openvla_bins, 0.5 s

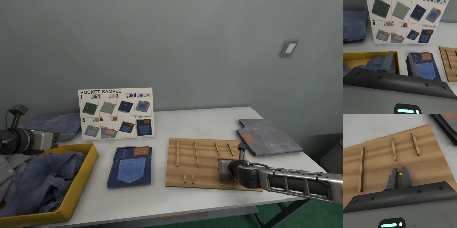R 254 225 610, 4 14 99, 100 3 -4, 12. L -393 80 477, 13 6 99, 99 10 -14, 36. Base. Camera 1361, 0 -82 -57

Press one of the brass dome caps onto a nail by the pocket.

59 106 108 128 98 107 24 128 128 128 128 128 128 83 128 128 128
